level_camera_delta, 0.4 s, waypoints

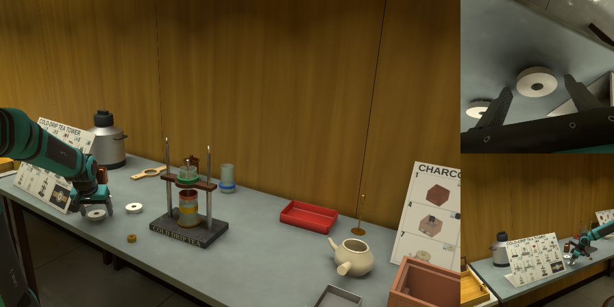R -453 588 1107, -1 90 44, -100 0 -3, 82. Base. Camera 610, 0 32 95, 100 -1 0

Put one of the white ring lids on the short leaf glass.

R500500500500500500465
